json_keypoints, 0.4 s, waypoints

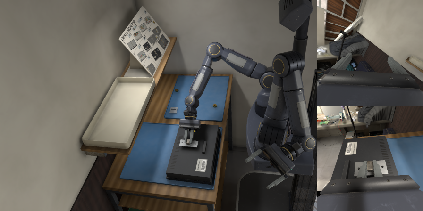R 482 108 105, 1 82 -57, 100 -1 0, 17. L 116 468 372, 73 68 -8, 66 -66 35, 110. Base. Camera 140 1203 1370, 30 -70 -65, -95 -25 -17
{"right": {"points": [480.7, 9.6, 173.9, 463.1, 108.2, 105.2, 500.3, 107.8, 105.2]}, "left": {"points": [28.5, 386.0, 380.9, 158.6, 424.8, 394.5, 72.7, 511.2, 349.3]}, "base": [0.0, 0.0, 0.000]}

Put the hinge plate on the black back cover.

{"right": {"points": [480.1, 15.1, 164.5, 470.8, 113.6, 95.9, 491.3, 113.4, 95.9]}, "left": {"points": [28.4, 386.1, 380.7, 158.6, 424.8, 394.5, 72.7, 511.3, 349.2]}, "base": [-0.1, -0.2, 0.000]}
